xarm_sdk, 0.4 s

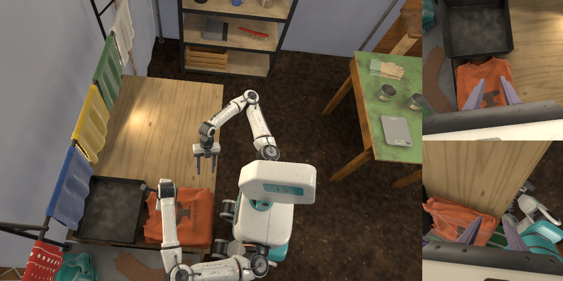R 327 -164 935, -10 44 -89, -93 -35 -6, 63. L 495 50 1011, 22 -8 -97, 14 -98 11, 45. Base. Camera 267 355 2304, 4 -45 -89, -98 -20 6
right.set_servo_cartesian([326.7, -164.4, 935.2, -175.9, 26.2, -67.7])
right.set_gripper_position(416)
left.set_servo_cartesian([495.5, 50.3, 1010.5, 173.7, -11.8, 9.2])
left.set_gripper_position(299)
base.move(0.0, 0.0, 0.0)

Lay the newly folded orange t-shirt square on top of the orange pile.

right.set_servo_cartesian([301.1, -159.0, 928.6, -178.6, 27.5, -77.7])
left.set_servo_cartesian([495.5, 50.3, 1010.6, 173.7, -11.9, 9.2])
base.move(0.0, 0.1, 0.0)
